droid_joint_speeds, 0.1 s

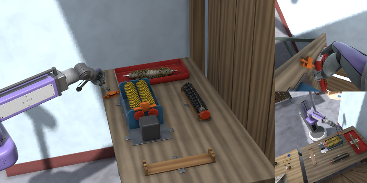R joints -4 92 22 31 -48 -99, 697 109 69, 65 -19 -74, 24 97 -4, 40, tips 15 7 122, 15 88 122, 6 36 86, -8 31 79, -18 32 70. Torso joints 510. Base. Camera -60 -1506 1042, 44 75 -50, 83 -55 -8

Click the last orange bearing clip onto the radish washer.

[-0.32, 0.13, -0.024, -1.12, 0.19, 1.40, 0.57, 0.000, 0.000, 0.000, 0.000, 0.000, 0.000, 0.000, 0.000, 0.000, 0.000, 0.000, 0.000, 0.000, 0.000, 0.000, 0.000, 0.000, 0.000, 0.00]
